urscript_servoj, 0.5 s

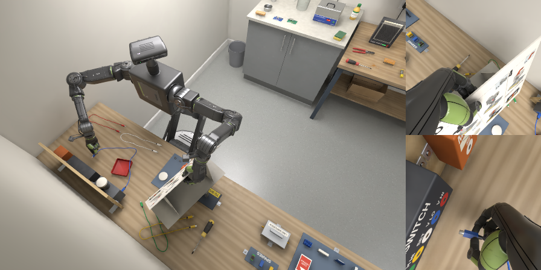R joints 95 43 -120 97 76 -52 161, 537 -186 71, 32 62 -72, 2 -76 -65, 0, tips 15 39 105, 19 59 108, 7 45 62, -10 44 56, -22 42 50. L joints 4 95 27 87 -80 93 -105, 414 503 404, 22 -66 -72, -49 -71 50, 0, tips 18 -43 121, 23 -57 124, 5 -53 122, -10 -44 56, -22 -42 51. Torso joints 441. Base. Camera 652 828 1364, -41 -34 -85, -56 82 -5
servoj([1.6542, 0.7455, -2.0995, 1.6897, 1.3343, -0.9155, 2.8159]) # right
rq_move(255) # right
set_thumb([0.015, 0.039, 0.105]) # right
set_index([0.019, 0.059, 0.108]) # right
set_middle([0.007, 0.045, 0.062]) # right
set_ring([-0.010, 0.044, 0.056]) # right
set_little([-0.022, 0.042, 0.050]) # right
servoj([0.0781, 1.6546, 0.4704, 1.5177, -1.3970, 1.6233, -1.8246]) # left
rq_move(255) # left
set_thumb([0.018, -0.043, 0.121]) # left
set_index([0.023, -0.057, 0.124]) # left
set_middle([0.005, -0.053, 0.122]) # left
set_ring([-0.010, -0.044, 0.056]) # left
set_little([-0.022, -0.042, 0.051]) # left
set_torso([0.441])
set_base([0.000, 0.000, 0.0000])

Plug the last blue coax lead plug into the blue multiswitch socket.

servoj([1.6026, 0.7273, -2.0748, 1.6688, 1.2826, -0.9240, 2.9727]) # right
set_thumb([0.018, 0.051, 0.098]) # right
set_index([0.022, 0.042, 0.098]) # right
set_middle([0.007, 0.046, 0.062]) # right
set_ring([-0.010, 0.043, 0.055]) # right
set_little([-0.022, 0.042, 0.051]) # right
servoj([0.0790, 1.6536, 0.4703, 1.5169, -1.3950, 1.6251, -1.8243]) # left
set_thumb([0.020, -0.088, 0.085]) # left
set_index([0.019, -0.036, 0.113]) # left
set_middle([0.004, -0.033, 0.108]) # left
set_little([-0.021, -0.041, 0.052]) # left
set_base([0.000, 0.000, -0.0001])
